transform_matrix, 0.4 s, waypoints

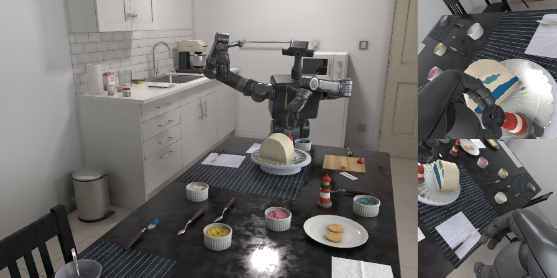R 333 -449 395, 0 0 -100, 100 1 0, 27, tips 15 26 125, 24 68 125, 6 68 125, -10 40 66, -21 39 59. L 622 -159 196, 0 0 -100, -62 79 0, 32, tips 15 -21 124, 23 -68 125, 6 -69 126, -10 -43 56, -22 -42 51. Base. Camera 2330 -579 664, -96 2 -29, 2 100 -2
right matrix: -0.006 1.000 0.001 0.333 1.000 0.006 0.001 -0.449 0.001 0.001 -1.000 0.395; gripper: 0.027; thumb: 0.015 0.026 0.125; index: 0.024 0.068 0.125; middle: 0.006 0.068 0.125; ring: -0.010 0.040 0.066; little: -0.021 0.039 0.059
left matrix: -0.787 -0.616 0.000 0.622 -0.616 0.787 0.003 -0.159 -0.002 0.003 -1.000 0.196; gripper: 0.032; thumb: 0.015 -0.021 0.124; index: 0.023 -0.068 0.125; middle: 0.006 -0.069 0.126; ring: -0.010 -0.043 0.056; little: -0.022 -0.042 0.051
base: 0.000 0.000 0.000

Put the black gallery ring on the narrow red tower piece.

right matrix: -0.006 1.000 0.002 0.333 1.000 0.006 0.001 -0.449 0.001 0.002 -1.000 0.395; thumb: 0.015 0.025 0.125; middle: 0.006 0.067 0.125; ring: -0.010 0.040 0.065
left matrix: -0.788 -0.616 0.000 0.622 -0.616 0.788 0.004 -0.161 -0.002 0.003 -1.000 0.177; gripper: 0.017; thumb: 0.016 -0.031 0.123; index: 0.023 -0.064 0.125; middle: 0.007 -0.063 0.124; little: -0.021 -0.041 0.052
